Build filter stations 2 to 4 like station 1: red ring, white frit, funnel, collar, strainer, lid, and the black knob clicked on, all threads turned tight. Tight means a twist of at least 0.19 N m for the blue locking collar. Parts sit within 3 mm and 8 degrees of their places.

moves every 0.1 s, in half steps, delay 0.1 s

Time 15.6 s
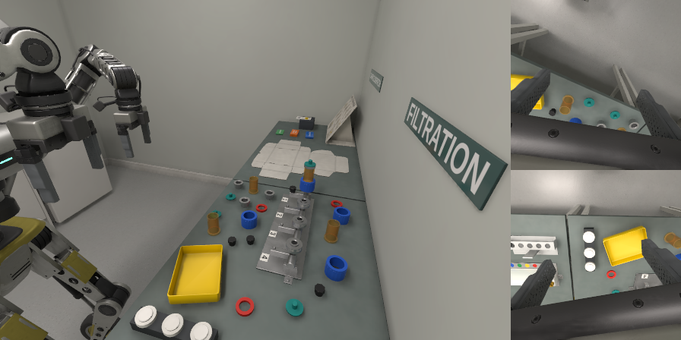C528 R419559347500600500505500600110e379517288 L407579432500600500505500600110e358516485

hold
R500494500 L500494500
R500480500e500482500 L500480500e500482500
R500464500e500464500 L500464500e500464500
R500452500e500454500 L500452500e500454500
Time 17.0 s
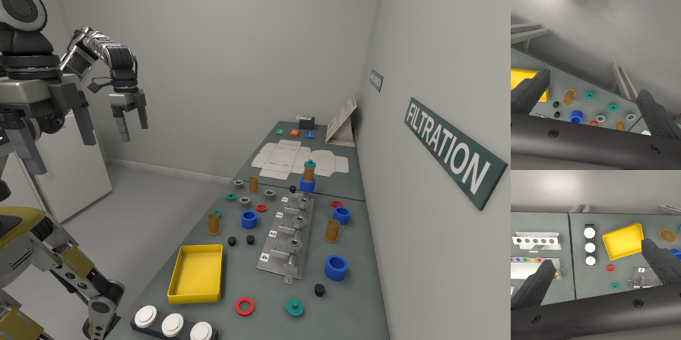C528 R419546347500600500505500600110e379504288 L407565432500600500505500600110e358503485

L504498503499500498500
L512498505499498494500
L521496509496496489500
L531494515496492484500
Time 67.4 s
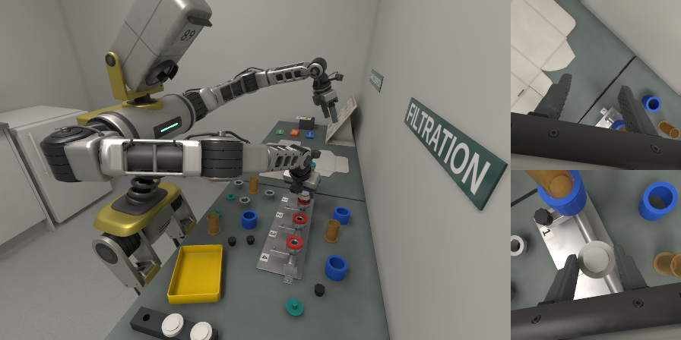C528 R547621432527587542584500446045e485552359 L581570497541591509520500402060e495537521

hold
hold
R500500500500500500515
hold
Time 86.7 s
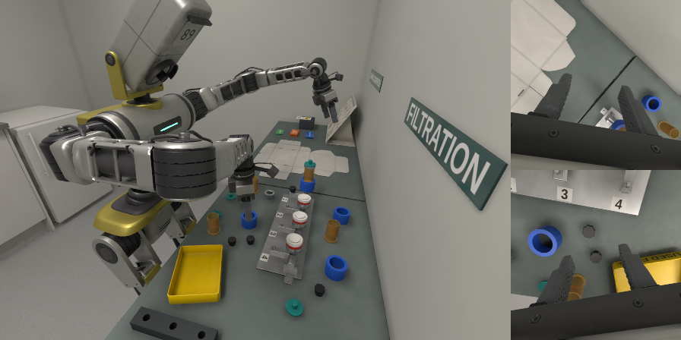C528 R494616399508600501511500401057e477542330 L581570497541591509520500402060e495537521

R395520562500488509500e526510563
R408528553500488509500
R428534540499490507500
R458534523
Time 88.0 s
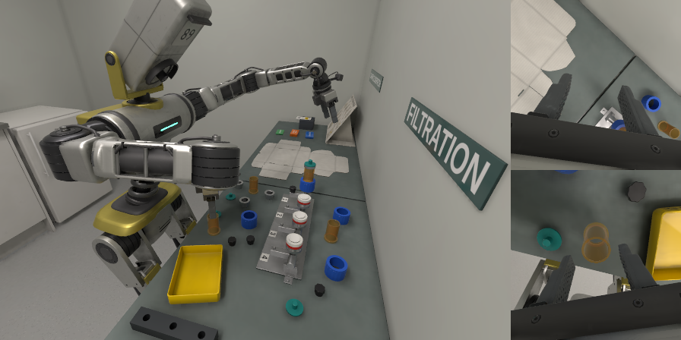C528 R466630415500600500522500402057e484551349 L581570497541591509520500402060e495537521

R500548500
R500540500
R500526500
R500512500
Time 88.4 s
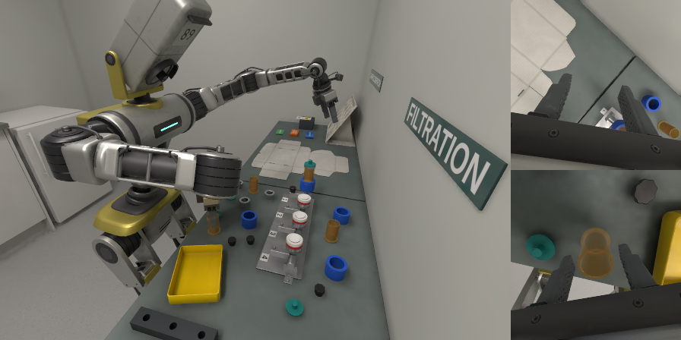C528 R466637414500600500521500402057e484556350 L581570497541591509520500402060e495537521

R500506500
hold
hold
R500498500500500500476
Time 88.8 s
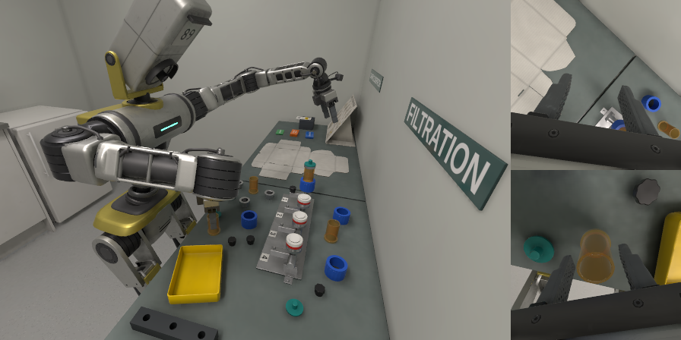C528 R466639414500600500521500402057e484557350 L581570497541591509520500402060e495537521

hold
R500500500
hold
hold
R500500500500500500493
R500500500500500500504
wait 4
R502476499
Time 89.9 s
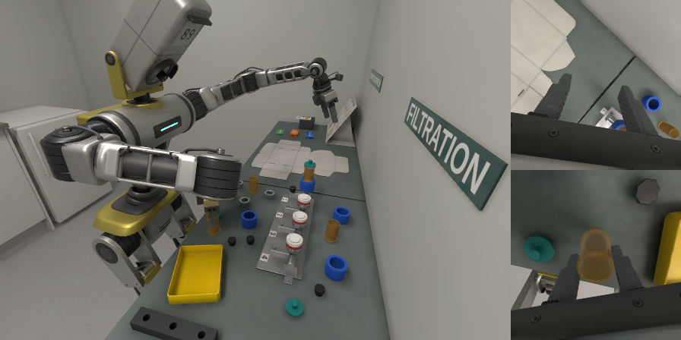C528 R466639414500600500521500402039e484557350 L581570497541591509520500402060e495537521

R507452496
R531430481500504500500
R556422465500508500500
R580428451501510502500
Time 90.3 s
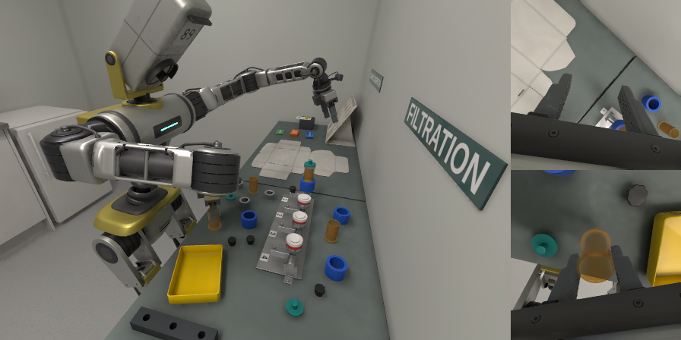C528 R469630413500600500520500402039e483551346 L581570497541591509520500402060e495537521

R594442443500512500500
R604452436500512500500e473466446
R606456435500512500500e475472454
R607456434500514500500
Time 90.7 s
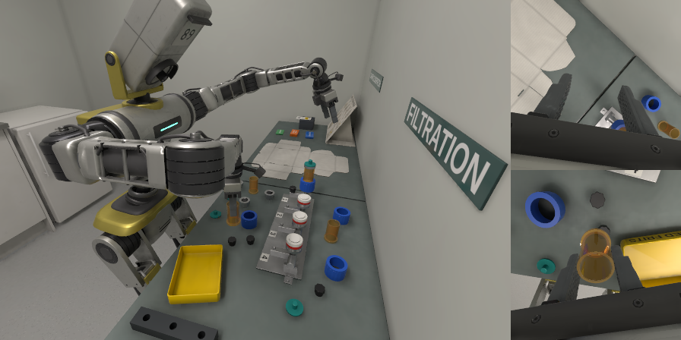C528 R488617402500600500512500401039e478542332 L581570497541591509520500402060e495537521

R607458434499514498500
R606460435499512498500
R600464438499512498500
R587476447499512498500
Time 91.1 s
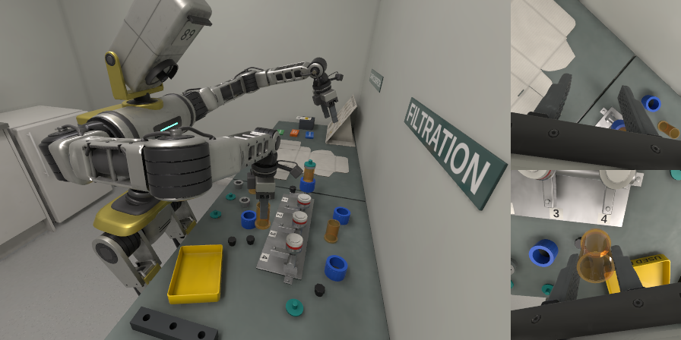C528 R513607386500600501502501400039e475540326 L581570497541591509520500402060e495537521

R570492457500510500500
R545510473
R523520487499502498500
R507516496
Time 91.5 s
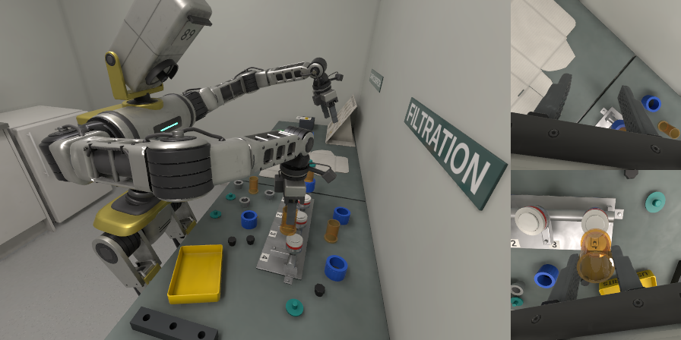C528 R526605379499600501496501400039e476541328 L581570497541591509520500402060e495537521

R502506499
hold
hold
R507502501
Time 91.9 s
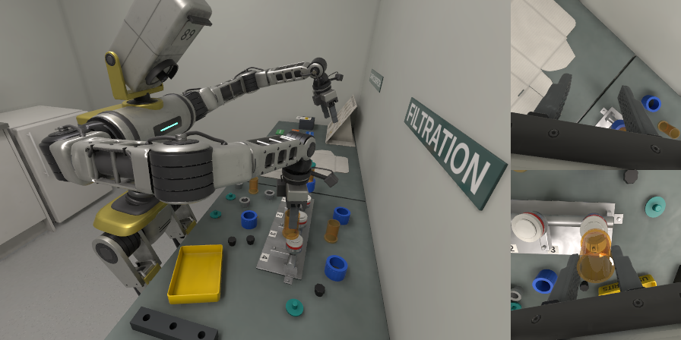C528 R527607378501600500496500400039e476542328 L581570497541591509520500402060e495537521

R514504501
R516506500
R512508500
R506510499
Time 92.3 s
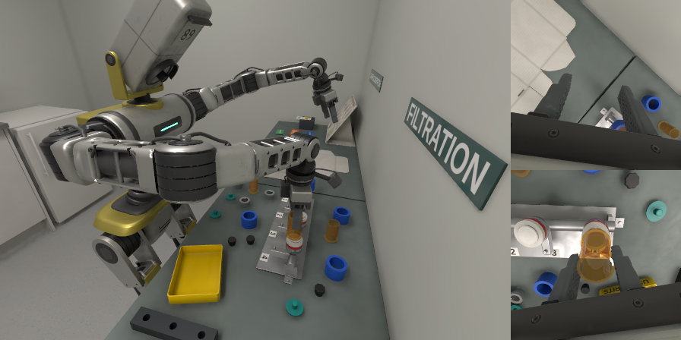C528 R530608378500600500496500400039e477543329 L581570497541591509520500402060e495537521

R504512500
R503514501
R500514500
hold
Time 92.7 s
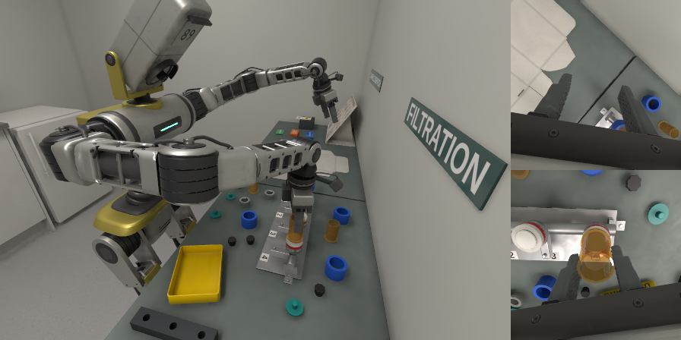C528 R530611378500600500496500400039e477544330 L581570497541591509520500402060e495537521

hold
R500500500
hold
R500500500500500500516
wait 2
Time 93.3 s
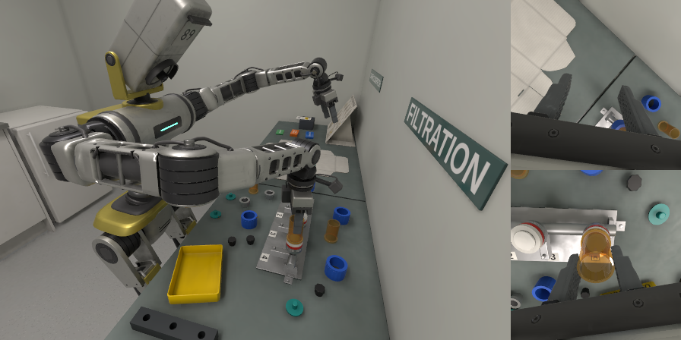C528 R530612378500600500496500400051e477545330 L581570497541591509520500402060e495537521

hold
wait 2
R500476500 L484510495498504505500
R496450497 L465524490498510513500
R487420489498504501500 L439540485495516521500
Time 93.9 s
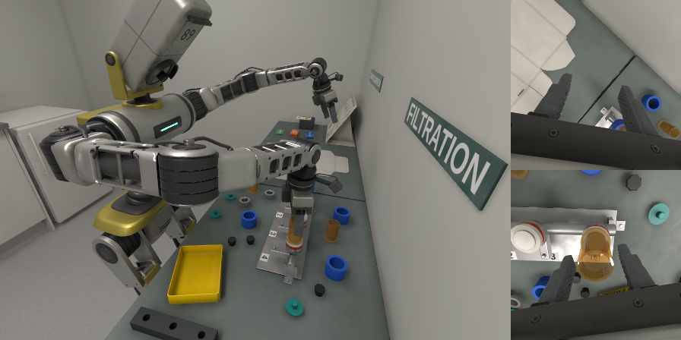C528 R530608378501600500496500400055e477542330 L579571496539592508518500402060e494538522

R475406475498508501500 L420552480497522527500
R456410453500514500500 L408560478497526531500
R436430435501518502500 L404562475500526534500
R422458420501522502500 L402560476501526536500
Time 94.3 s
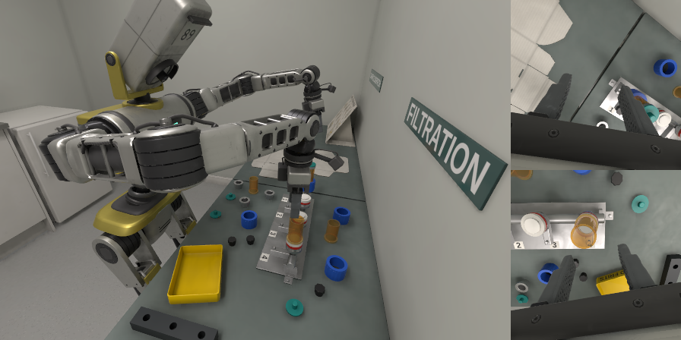C528 R525592373501600500490500400055e472535324 L565581492524597501504500400060e490541526

R413480413501524502500e414484415 L403560478503528535497
R409494409500526500500 L403562481503528535500
R409498409500526500500 L402562479505528534500
R409498409499526503500 L403560481508526535500
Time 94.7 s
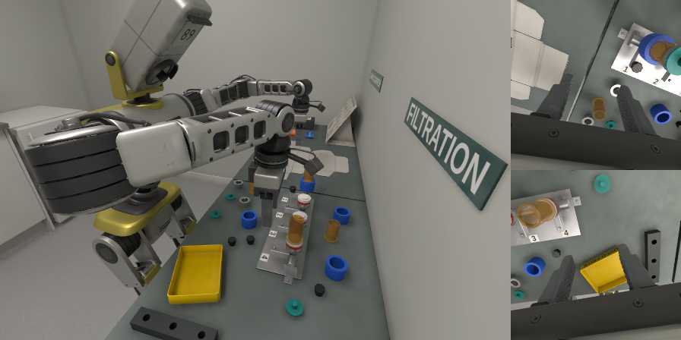C528 R508586355501600500473500404055e455531306 L544594487499600501484500401057e487545529

R410498408499526503500 L404558482509526534500
R411502410499524503500 L404558482511526533500
R414506415501524502500 L404558484512526530500
R427514426501520502500 L410558486514526529500e521504484
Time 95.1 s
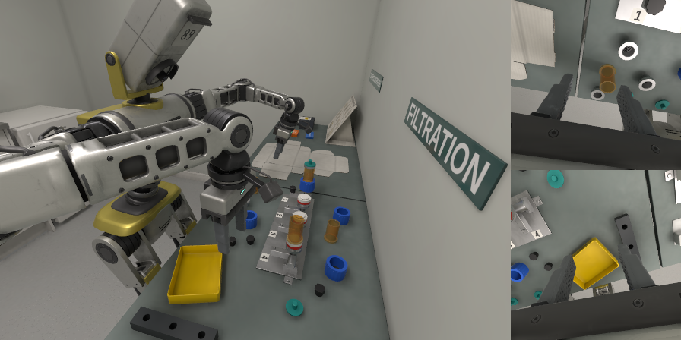C528 R487585333500600500454500411055e425537291 L521608482473596511463501407057e488548529

R443522442498516501500 L414558488513524527500e524506482
R467528466498510501500 L428554494510518522500e519506485
R485530485 L443550500509514516500
L463538504505508509500
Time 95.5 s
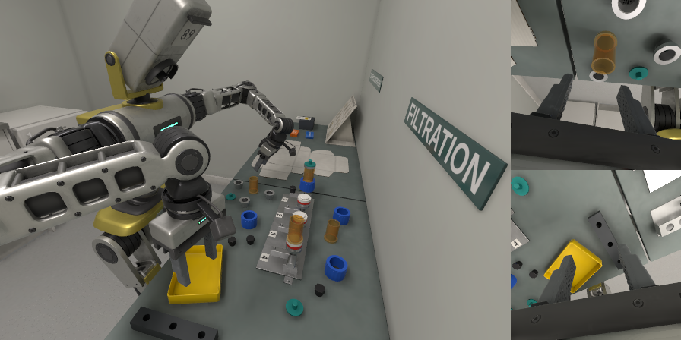C528 R477590323500600500445500416055e413543288 L504620480459588525449500414057e492550526

R500506500 L480528504
L491516505
hold
hold
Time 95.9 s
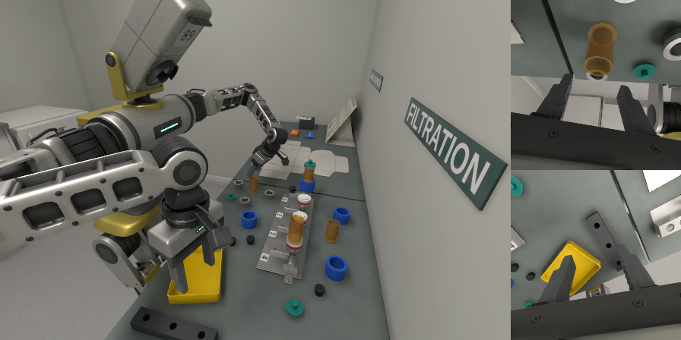C528 R476592323500600500446500416055e413543288 L500625481458587527446500416057e492551526

hold
L502516499
L503534501
L501548502
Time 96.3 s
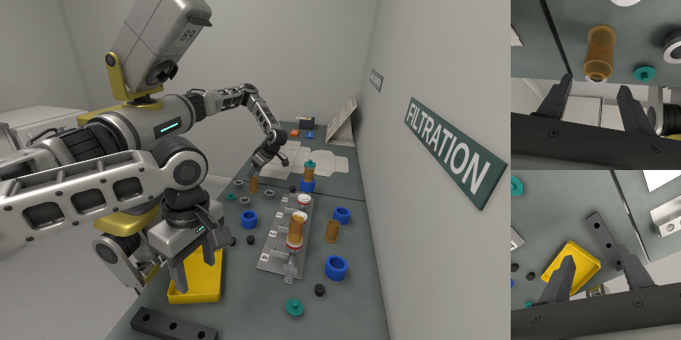C528 R476592323500600500446500416055e413543288 L500627481458587527447500415057e492551525

L500548500
L500538500
L500526500
L500514500
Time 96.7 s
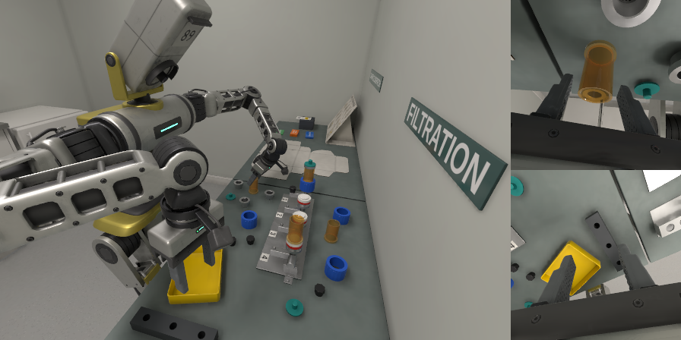C528 R476592323500600500446500416055e413543288 L500636481458587527447500415057e495554523

hold
hold
L500500500500500500476
hold
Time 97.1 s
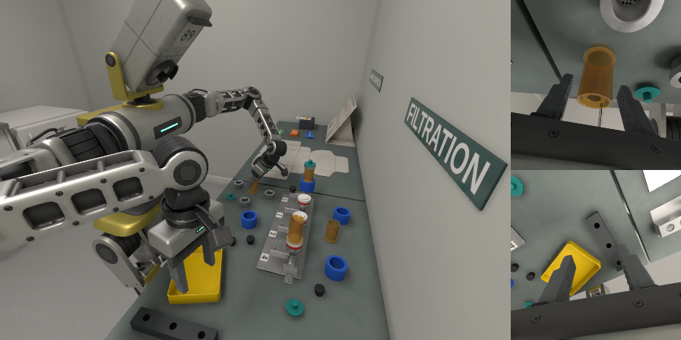C528 R476592323500600500446500416055e413543288 L500637481458587527447500415040e496554523

hold
hold
L500500500500500500493
L500500500500500500504
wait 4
L500480500
L502456499
L507428492500498500500
